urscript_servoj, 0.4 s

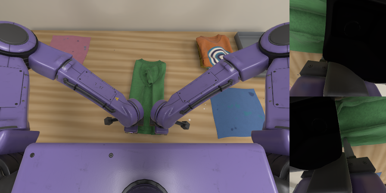R joints 99 21 52 136 -92 -71 51, 239 -66 17, 0 0 -100, 100 -6 0, 36. L joints 98 19 53 134 -90 -71 44, 244 50 16, 1 0 -100, -100 7 -1, 35. Torso joints 741. Base. Head 0 66. Camera 109 0 654, 41 0 -91, 0 -100 0
servoj([1.7249, 0.3726, 0.9006, 2.3800, -1.5992, -1.2371, 0.8886]) # right
rq_move(157) # right
servoj([1.7127, 0.3242, 0.9272, 2.3328, -1.5713, -1.2405, 0.7636]) # left
rq_move(160) # left
set_torso([0.741])
set_base([0.000, 0.000, 0.0000])
set_head([0.0015, 1.1529])

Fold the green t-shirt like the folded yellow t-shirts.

servoj([1.7176, 0.3706, 0.8922, 2.3792, -1.6214, -1.2360, 0.9074]) # right
rq_move(183) # right
servoj([1.7091, 0.3275, 0.9275, 2.3253, -1.5622, -1.2336, 0.7465]) # left
rq_move(186) # left
set_torso([0.740])
set_head([0.0022, 1.1509])
